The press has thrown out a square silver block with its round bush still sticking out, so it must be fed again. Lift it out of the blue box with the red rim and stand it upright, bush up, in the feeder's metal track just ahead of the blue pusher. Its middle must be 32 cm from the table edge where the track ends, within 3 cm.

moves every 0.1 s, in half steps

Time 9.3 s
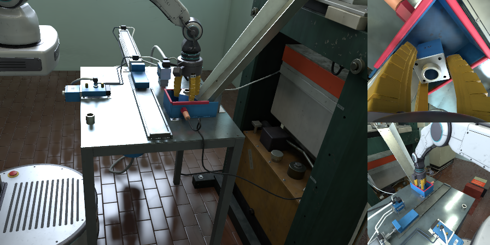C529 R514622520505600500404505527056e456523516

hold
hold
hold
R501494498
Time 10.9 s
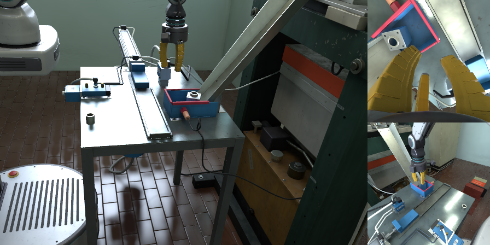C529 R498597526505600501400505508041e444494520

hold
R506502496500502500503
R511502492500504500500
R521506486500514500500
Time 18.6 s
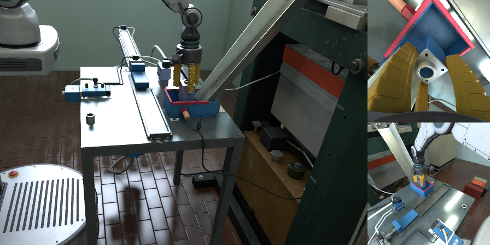C529 R512610520505600500404505527056e453512516

R467426517
R449440526
R436458533501500503500
R427478537501498503500
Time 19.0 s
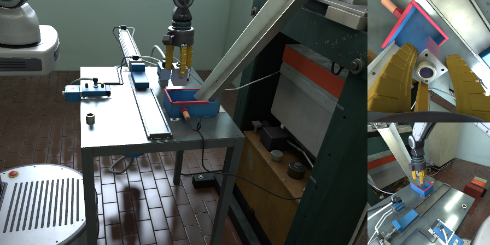C529 R502597525505600501404505529055e445497519

R424494540
R424508540499496502500
R427518539499494502500
R430530536
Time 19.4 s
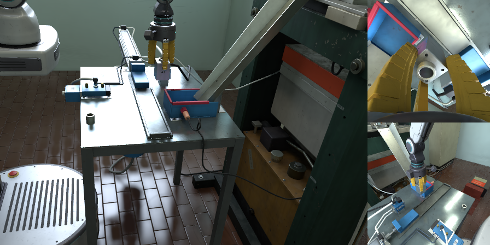C529 R486599534505600501403504526055e439489524

R434540534500496500500
R445548528
R461552520499498502500
R476548512
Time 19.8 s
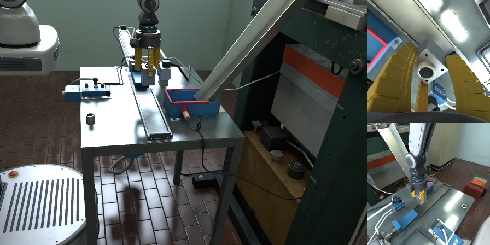C529 R475609540504600501403504524055e439491530

R487540504
R495526502
R498516499
hold
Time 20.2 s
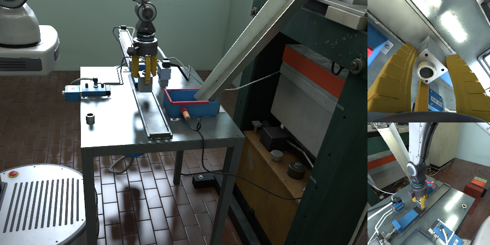C529 R473616541504600501403503524055e442496532

R501500498
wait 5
R499496497
hold
hold
hold
R501500498
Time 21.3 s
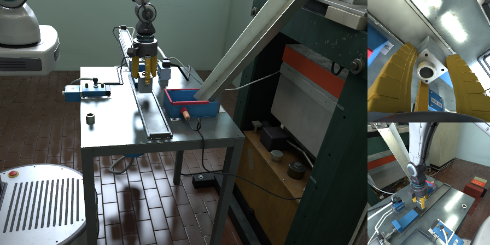C529 R473616541504600501403503524055e442496532

R501504498
R498508499
R498510499
R498510499500502500500
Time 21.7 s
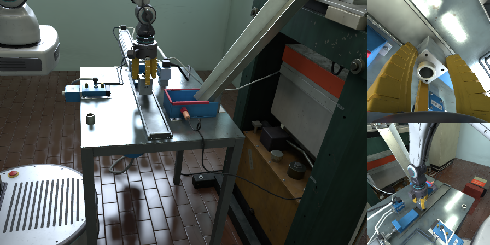C529 R473618541504600501403503524055e443497532

R501508498
R501508498
R499508497
R498508499
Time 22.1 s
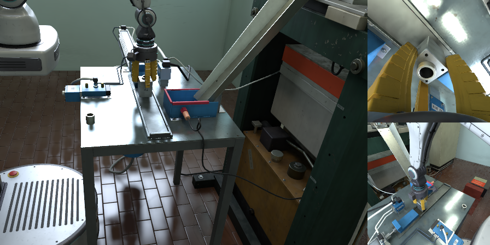C529 R473620541504600501403503524055e444499532

hold
hold
R501502498500500500518
hold
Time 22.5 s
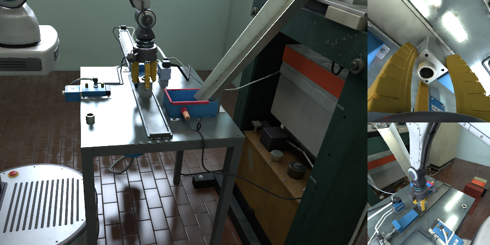C529 R473621541504600501403504524056e444500532

hold
R498500499
hold
hold
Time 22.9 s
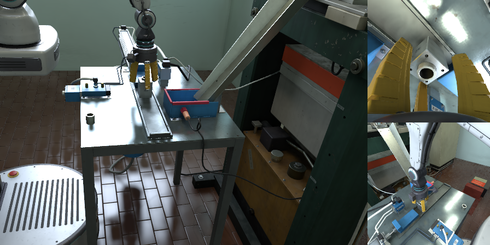C529 R473621541504600501403504524073e444500532

hold
R499494497
R499486497
R498472499
R498458499
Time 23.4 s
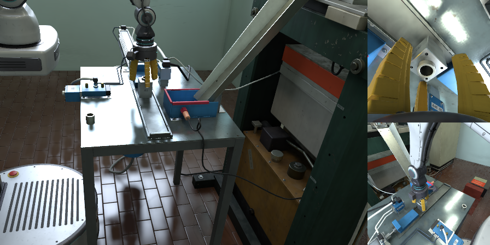C529 R473618541504600501403504524073e443497532

R498442499502500492500
R495430497505500485500
R493422496507500477500
R489422495508500471500
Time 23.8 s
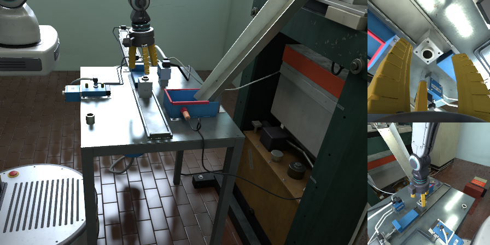C529 R472604541514599504404513525073e434485529

R488428494509500469500
R483434494509500469500
R483446494509500473500
R485458495506500479500
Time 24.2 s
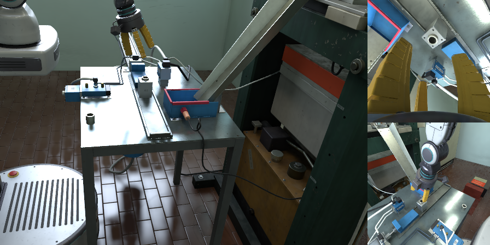C529 R468590540536593511409532526073e421473525

R491474495505500485500
R495484497503500490500
R496494498
R498498499
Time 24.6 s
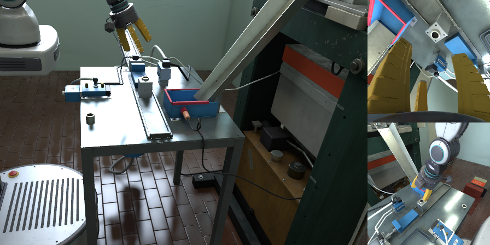C529 R466586539543589513412539527073e417470524

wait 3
R501500498
hold
R503502499
hold
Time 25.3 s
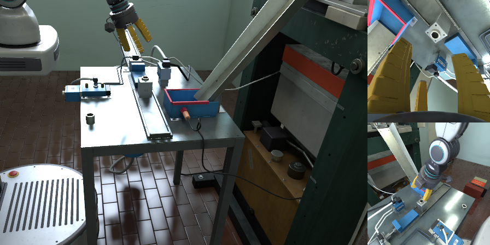C529 R467586539543589513412539527073e417470524

hold
hold
hold
hold
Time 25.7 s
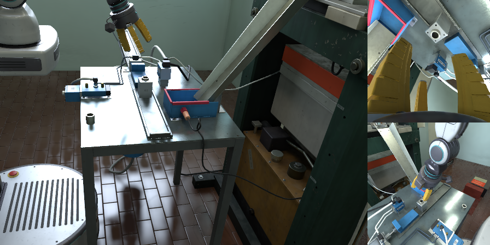C529 R467586539543589513412539527073e418470524

hold
hold
hold
hold
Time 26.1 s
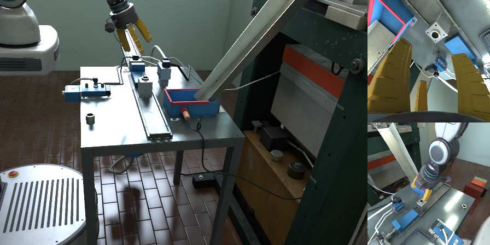C529 R467586539543589513412539527073e418470524

done
